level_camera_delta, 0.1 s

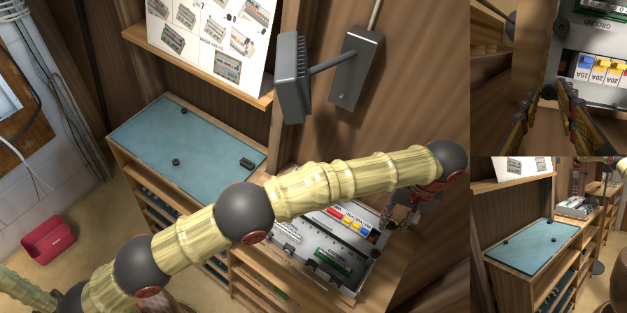R 409 814 403, 0 100 0, -90 0 43, 29. Base. Camera 919, -1 79 61, 100 1 0

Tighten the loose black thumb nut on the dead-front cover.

R500500500500447500500 B500500500
